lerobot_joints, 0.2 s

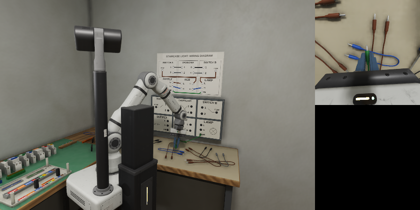R joints 105 31 106 0 51 127, -65 -473 59, 3 14 -99, 79 61 11, 10. Torso joints 480. Base. Camera -730 605 556, 61 -78 -16, -79 -62 2
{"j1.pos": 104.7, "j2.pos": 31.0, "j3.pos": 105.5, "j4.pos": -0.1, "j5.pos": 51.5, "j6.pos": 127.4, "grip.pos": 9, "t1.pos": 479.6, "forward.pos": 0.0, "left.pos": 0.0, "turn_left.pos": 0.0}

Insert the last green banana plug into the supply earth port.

{"j1.pos": 102.7, "j2.pos": 29.7, "j3.pos": 106.6, "j4.pos": 2.6, "j5.pos": 48.0, "j6.pos": 107.8, "grip.pos": 0, "t1.pos": 479.6, "forward.pos": -0.1, "left.pos": 0.0, "turn_left.pos": 0.0}
